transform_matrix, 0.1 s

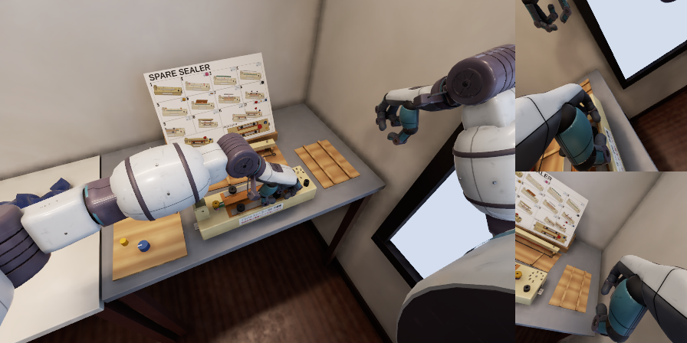R 470 -557 1081, 1 -1 -100, 97 -25 1, 10, tips 24 37 133, 26 80 136, 9 55 92. L 513 -264 887, 0 -1 -100, 0 100 -1, 14, tips 23 -34 133, 26 -82 135, 8 -55 92. Base. Head -24 48. Camera 152 -31 1496, 61 -27 -75, -41 -91 0
right matrix: 0.250 0.968 0.005 0.470 0.968 -0.250 -0.009 -0.557 -0.007 0.007 -1.000 1.081; gripper: 0.010; thumb: 0.024 0.037 0.133; index: 0.026 0.080 0.136; middle: 0.009 0.055 0.092
left matrix: -1.000 0.002 0.000 0.513 0.002 1.000 -0.008 -0.264 0.000 -0.008 -1.000 0.887; gripper: 0.014; thumb: 0.023 -0.034 0.133; index: 0.026 -0.082 0.135; middle: 0.008 -0.055 0.092
base: 0.000 0.000 0.000
head: -0.419 0.845

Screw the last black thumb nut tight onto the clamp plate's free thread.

right matrix: 0.250 0.968 0.005 0.471 0.968 -0.250 -0.009 -0.558 -0.007 0.007 -1.000 1.080
left matrix: -1.000 -0.002 -0.005 0.539 -0.002 1.000 -0.005 -0.275 0.005 -0.005 -1.000 0.886; gripper: 0.013; thumb: 0.024 -0.035 0.133; index: 0.026 -0.081 0.135
